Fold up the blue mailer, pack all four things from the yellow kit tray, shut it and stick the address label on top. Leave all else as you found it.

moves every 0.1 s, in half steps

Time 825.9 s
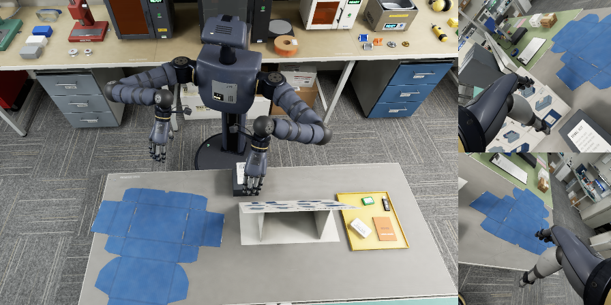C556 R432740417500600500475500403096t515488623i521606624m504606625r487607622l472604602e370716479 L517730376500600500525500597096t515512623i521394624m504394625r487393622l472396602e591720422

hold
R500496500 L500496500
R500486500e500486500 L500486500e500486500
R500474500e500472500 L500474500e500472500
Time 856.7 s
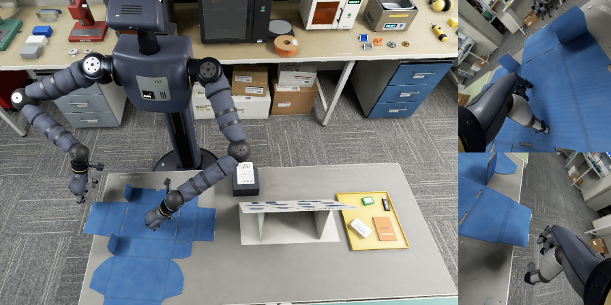C556 R340784386505599510462511408030t516516607i516578607m506544574r490540566l478539560e290702452 L420791356499600499596501528066t513510623i514402626m506456572r490460564l479461558e508723403

Re500498497
R500502497
R501502499
R500504497
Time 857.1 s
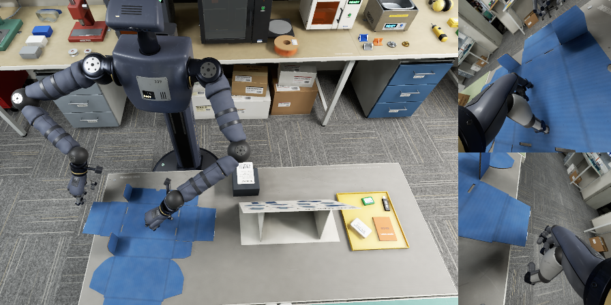C556 R338786385505599510462511408030t516516607i516578607m506544574r490540566l478539560e290702452 L420791356499600499596501528066t513510623i514402626m506456572r490460564l479461558e508723403

R504522499500502500500 L506522500
R508540500 L509522498
R507540499
R506530497
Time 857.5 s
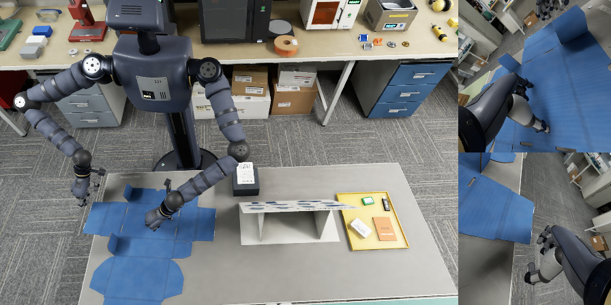C556 R339792386505599509461511409030t516516607i516578607m506544574r490540566l478539560e291705450 L420791355499600499596501528066t515510623i515402626m506456572r490460564l479461558e508723403

R514516498
R523506495
R527500494
R526500496
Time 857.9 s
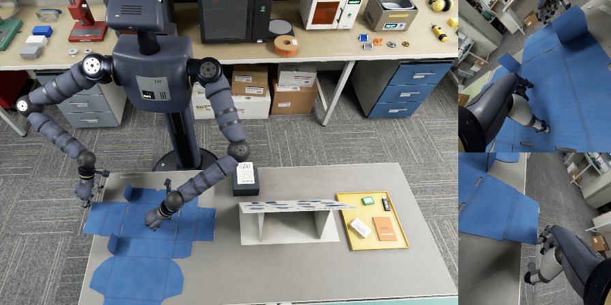C556 R343794386504599509460510409030t516516607i516579608m506544574r490540566l478539560e293708448 L420791355499600499596501528066t515510623i515402626m506456572r490460564l479461558e508723403

R520500495500500500500
R519498494
R517494492i501497500
R519488491i501496499 L508522500
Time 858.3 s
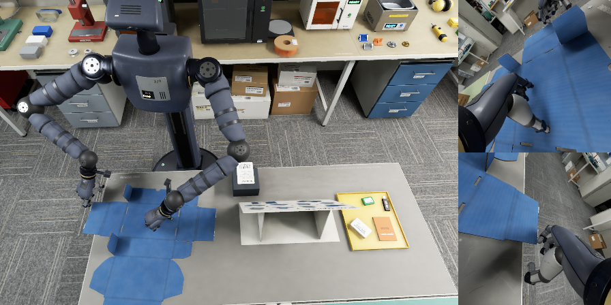C556 R343794386504599510458510410031t516516607i515581608m506544574r490540566l478539560e293708447 L420791355499600499596501528066t515510623i515402626m506456572r490460564l479461558e508723403

R522476491i501495499
R524464494i501494498
R532456493i501493498e499486490
R538454495e502486485
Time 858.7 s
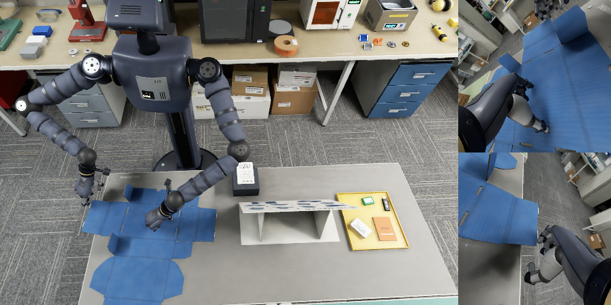C556 R345787385504600509458510410031t516516607i515580608m506544574r490540566l478539560e293706446 L420791355499600499596501528066t514510623i514402626m506456572r490460564l479461558e508723403

R545458497i501493498e507492481 L504522502
R551464497
R557474497i501493499
R550476495i501497501
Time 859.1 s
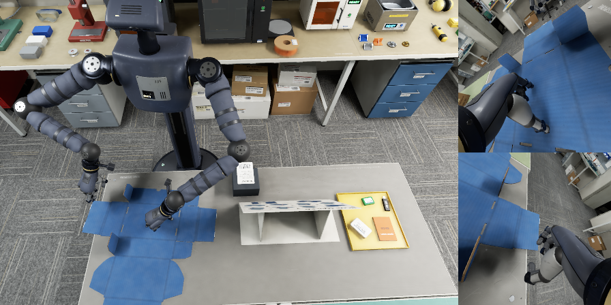C556 R355779385504600509460510409028t516516607i517574606m506544574r490540566l478539560e295705442 L420791355499600499596501528066t514510623i515402626m506456572r490460564l479461558e508723403

R519458494i500503502
R493444498 L506518503
R486454499 L504488502
R493474498i499502500 L504458502
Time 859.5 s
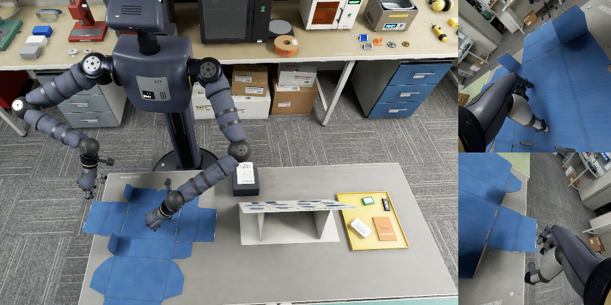C556 R356769385504599509460510409029t516516607i517577608m506544574r490540566l478539560e294702442 L421790356500600500596500528063t514507624i515402626m506456572r490460564l479461558e508723403

R500488497 L501456499
Lt500501500i500496499m500500502r500500502l500500501
R500500503
Ll500500501
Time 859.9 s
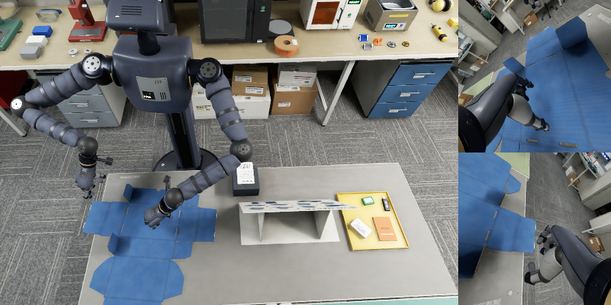C556 R356767384504599509460510409030t516516607i516578608m506544574r490540566l478539560e294702442 L421785356500600500596500528063t515507624i515402626m506456573r490460565l479461559e510720402

L500500500
hold
R501500501
hold
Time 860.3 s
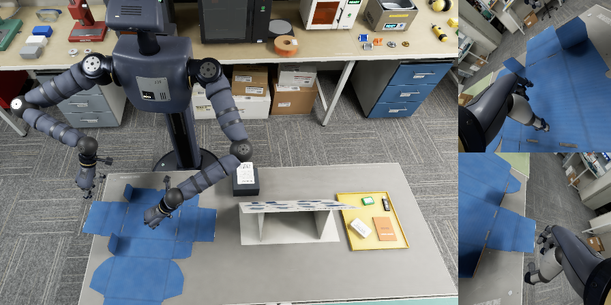C556 R356768385504599509460510409030t516516607i516578608m506544574r490540566l478539560e293702442 L421785356500600500596500528065t515507624i515399625m506456574r490460566l479461559e510720402

hold
hold
R508498482497478500500t499494508i499509512 L503468497500498500500t500492500i500507500e510480493
R516494464494456500500t499488515i499517517 L509438495500494500500t500488499i500511500e522466491
R518492454493446501500t497479515i500520514e497484497 L522442488500482500500t500489497i500511497
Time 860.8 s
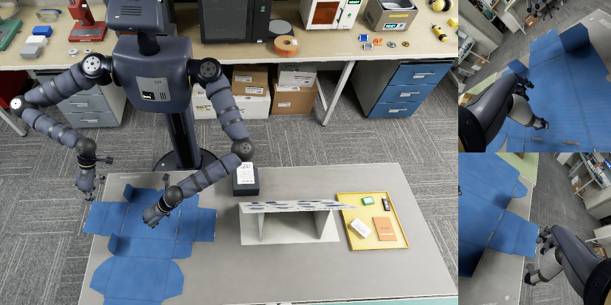C556 R357767381503600508475509404040t516511615i515588620m506544574r490540566l478539560e293701442 L422778355500600500595500530054t515500625i515406626m506456574r490460566l479461559e512717401

R519492453492446500500e497480494 L532468485501468499500t500491492i500510489
R521492454493446498500t501489503e502488493 L538486479504460499500t501489485i501512483
R521494454493446498500t502496501i500501501e502488490 L535496479504460499500t501490486i501508487
R525494456493446498500t501498500i500501500e507490483 L535502479503460497500t500494499i500505499m500500499r500500499
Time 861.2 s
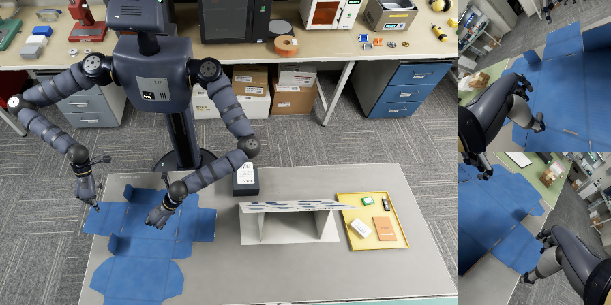C556 R361766372500600505510505401063t515494624i515600625m506544574r490540566l478539560e293698440 L428774352500600502586499551034t516488614i516421612m506456574r490460566l479461559e517714403

R533496459494446500500 L534504480501460499500t500498496i500501497m500500501r500500501
R547496463494446500500 L535504479501460499500t499499497
R564498466496446498500 L536504481503460497500t500500494m500500501r500500501
R583502476497448500500 L535502482503460497500i500499499
